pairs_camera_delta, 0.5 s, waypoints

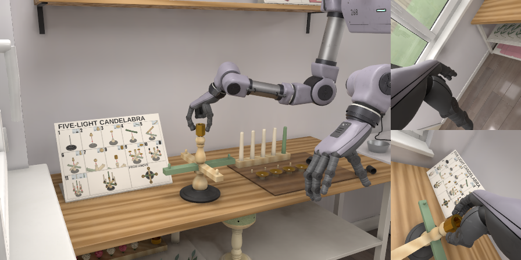R 17 -9 1397, 1 96 26, -89 -11 43, 42, tips 15 18 124, 23 75 126, 5 76 126, -11 40 66, -27 37 59. L 294 116 787, 17 98 12, 98 -18 9, 96, tips 15 12 123, 26 -105 124, 5 -106 125, -16 -106 122, -40 -102 103. Base. Camera 618, 0 -97 -26

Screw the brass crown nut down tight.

R: position x=+1 y=-1 z=+1 rotation rx=-0.6 ry=-63.4 rz=-16.4 grip=+1 thumb thumb_x=+0 thumb_y=+0 thumb_z=-1 index index_x=+0 index_y=+0 index_z=+0 middle middle_x=+0 middle_y=+0 middle_z=+0 ring ring_x=+0 ring_y=+0 ring_z=+0 little little_x=+0 little_y=+0 little_z=+0 | L: position x=+0 y=+0 z=+0 rotation rx=-0.1 ry=+0.0 rz=+0.0 | base forward=+0 left=+0 turn_left=+0.0
